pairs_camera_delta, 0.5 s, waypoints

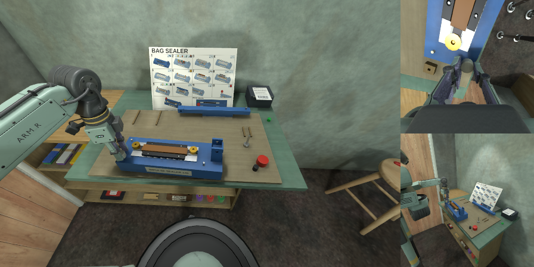R -267 61 512, 0 69 72, 24 70 -67, 25. Base. Camera 519, 0 -69 -73

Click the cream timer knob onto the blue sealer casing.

position x=+0 y=+7 z=+8 rotation rx=+0.3 ry=+0.5 rz=+0.5 grip=-10 | base forward=+0 left=+0 turn_left=+0.0
